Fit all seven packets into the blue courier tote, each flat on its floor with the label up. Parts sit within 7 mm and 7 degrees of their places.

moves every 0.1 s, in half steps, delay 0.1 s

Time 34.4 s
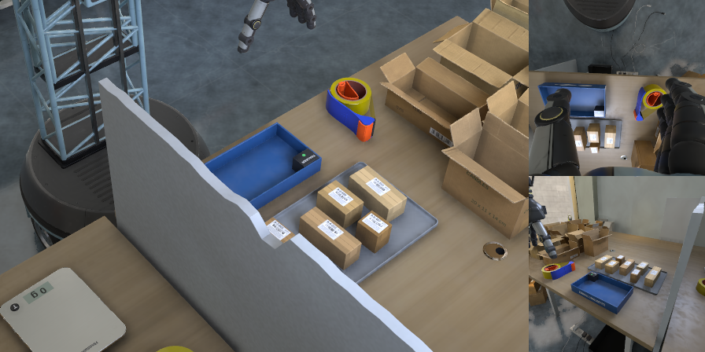C546 R514800653501600499576500565152t500408676i530590678m500590678r470590678e437646672

hold
B505500500
B516500500
B526500500
B527500500
B517500500
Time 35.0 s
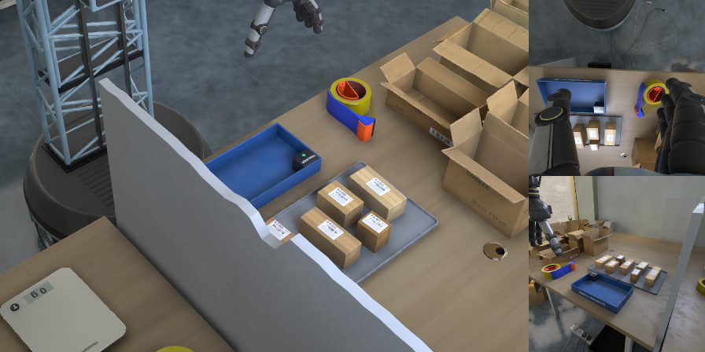C546 R519800647501600499576500565152t500408676i530590678m500590678r470590678e441646668

hold
hold
hold
hold
R503502493t500502500i500498500m500498500r500498500
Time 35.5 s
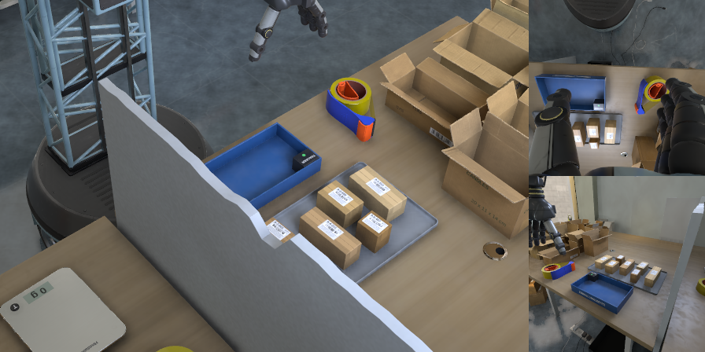C546 R521800645501600499576500565152t500408676i530590678m500590678r470590678e443646665

R507504486t500506500i500494500m500494500r500494500
R518512462t500509500i500491500m500491500r500491500
R530518440500498500500t500510500i500490500m500490500r500490500
R541524419t500510499i500490499m500490499r500490499
R546528409500498500500t500508499i500490499m500490499r500490499
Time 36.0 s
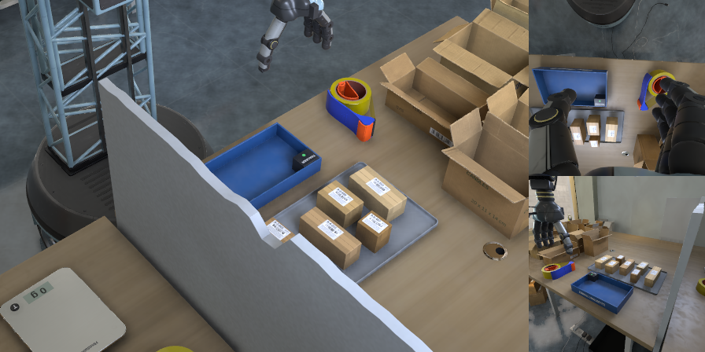C546 R525803636500600500575500566138t500418677i530579679m500579679r470579679e446649659

R547530403t500507500i500489500m500489500r500489500
R549530402499498498500t500506500i500489500m500489500r500489500
R549530402499498498500t500507500i500489500m500489500r500489500
R549528402499498498500t500508500i500489500m500489500r500489500
R549528402499498498500t500508499i500489500m500489500r500489500
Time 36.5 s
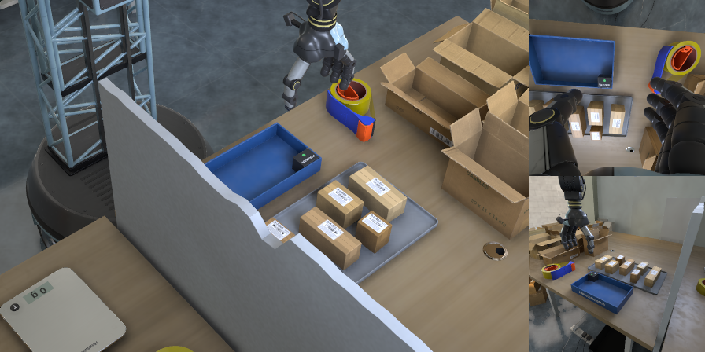C546 R538811611500600500574500567111t500428676i530562678m500562678r470562678e455663641

R549530402t500509499i500488500m500488500r500488500
R549530402497498499500t500509500i500488500m500488500r500488500
R549530402t500510500i500488500m500488500r500488500
R550530404499496498500t500510500i500489500m500489500r500489500
R548530405t500511500i500495500m500495500r500495500
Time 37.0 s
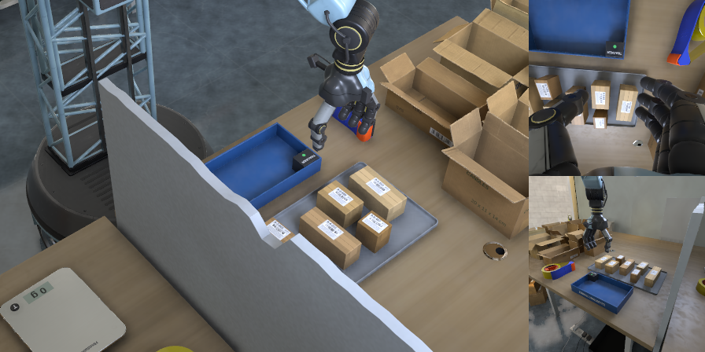C546 R550819585499600500573500568082t500440676i530545678m500545678r470545678e464680626

R549530402t500510500i500495500m500495500r500495500
R550528404497498499500t500510500
R550530404t500511500i500498500
R548530405499498498500t500505500i500497500m500497500r500497500
R544530412498498497500t500501500i500499500m500499500r500499500
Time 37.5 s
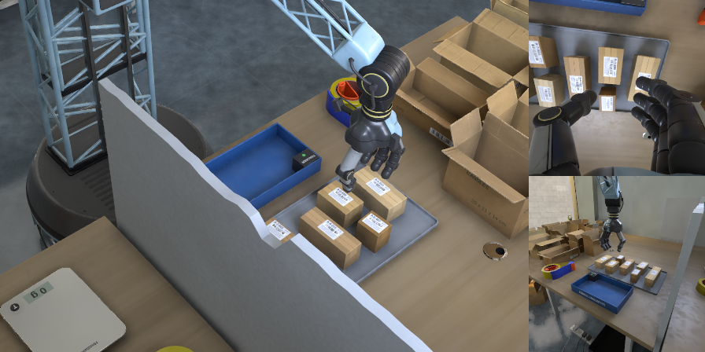C546 R563826560499600501572500570061t500455676i530540678m500539678r470539678e474703615

R538530426t500502500
R526530452t500504500i500499500m500499500r500499500
R515530476t500511498i500496499m500496499r500496499
R508528490t500502500i500501500m500501500r500501500
R503526498
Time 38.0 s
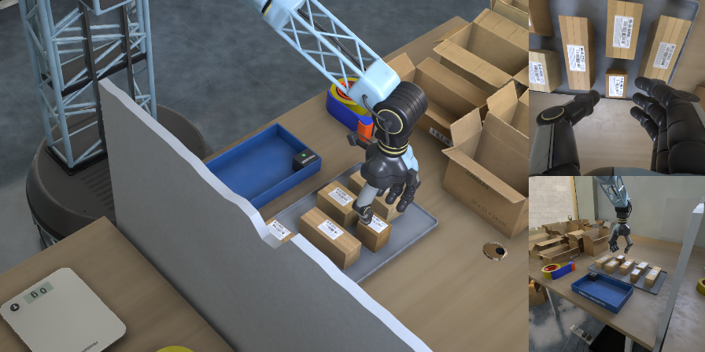C546 R570834546500600501571500570052t500461675i530537678m500537678r470537678e482725611

R503524501
R501520502
R498514501
R498508501
hold
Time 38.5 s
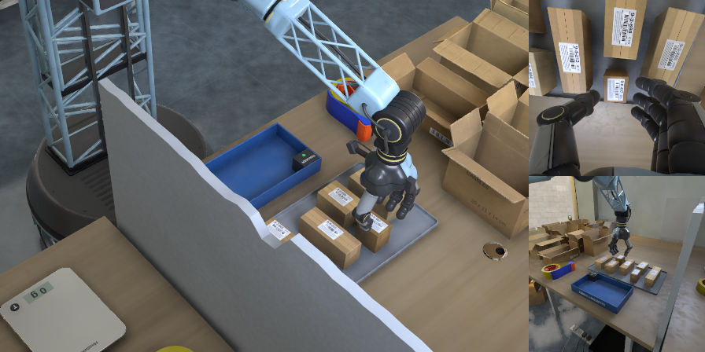C546 R570840546500600500571500571057t500459676i530539678m500539678r470539678e483728610

R500500500
hold
hold
R497516499501498502500
R496530500
R497534499
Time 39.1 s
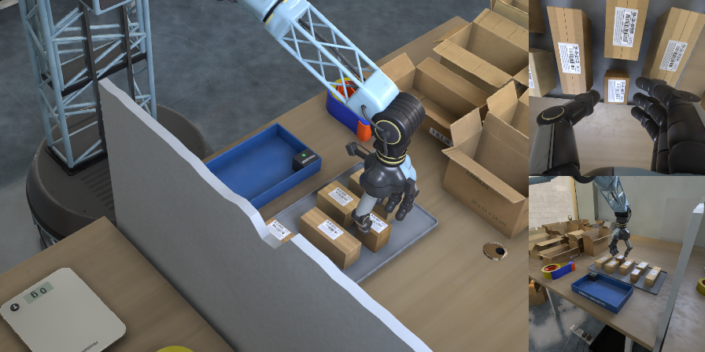C546 R570842546500600500570500571057t500459676i530539678m500539678r470539678e483729610

R499522498498500501500
R500512500e495510496
Re495504496
R497500499
hold
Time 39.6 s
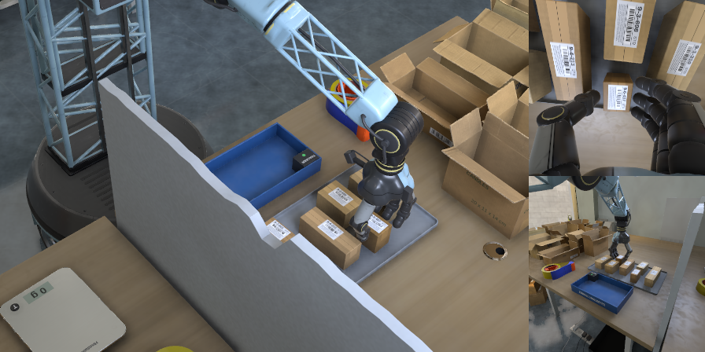C546 R569846546499600500570501571057t500459676i530539678m500539678r470539678e484733609

hold
hold
R500500500t500504500i500497500m500497500r500497500
Rt500505500i500495500m500495500r500495500
R500502500t500505500
Rt500505500i500495500m500495500r500495500
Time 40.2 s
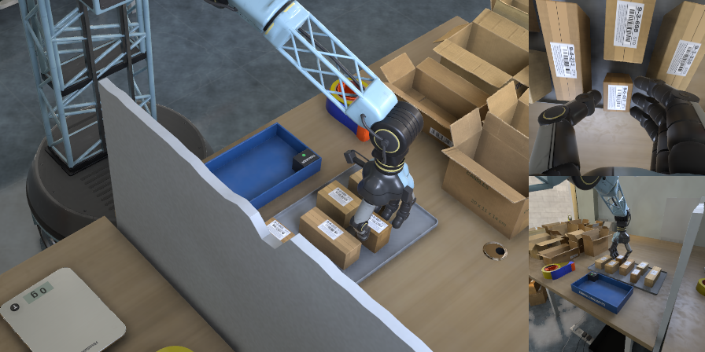C546 R569847546499600500570501571051t500462676i530536678m500536678r470536678e484732609

Rt500501500i500499500m500499500r500499500
Rt500504499i500499500m500498500r500499500
Rt500507498i500497499m500497499r500497499
R500496500t500510497i500495499m500495499r500495499
R500486500
R500470500t500509498i500495499m500495499r500495499
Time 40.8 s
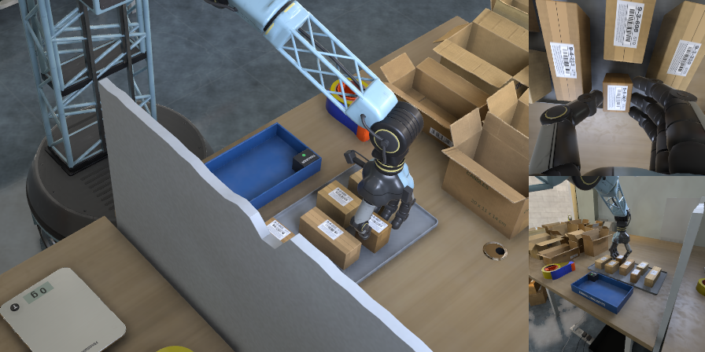C546 R569846546499600500570501571045t500465675i530534678m500534678r470533678e484733609

R498444501m500494499
R495424508
R483428525
R466452548500502500500
R452478566
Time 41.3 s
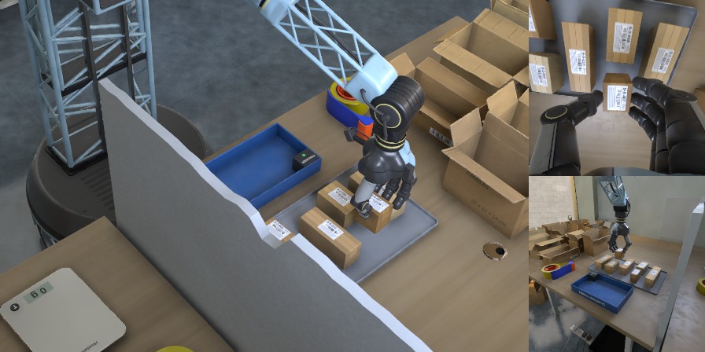C546 R567832549499600499570501571044t500466675i530533678m500533678r470533678e480721611

R442490580501504502500
R435498592
R431498599503504501500
R424498608
R422498612503504501500
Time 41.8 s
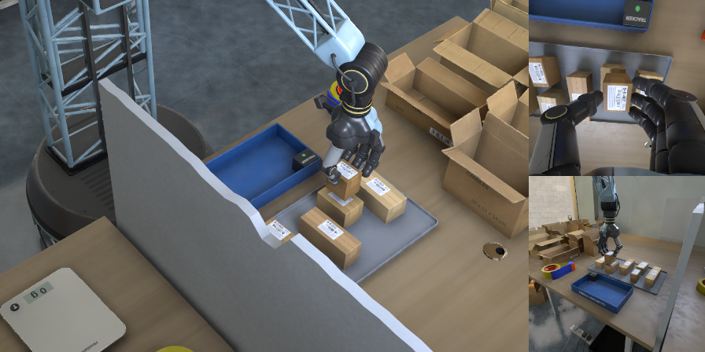C546 R551830572500600499572501569044t500466675i530533678m500533678r470533678e469696616

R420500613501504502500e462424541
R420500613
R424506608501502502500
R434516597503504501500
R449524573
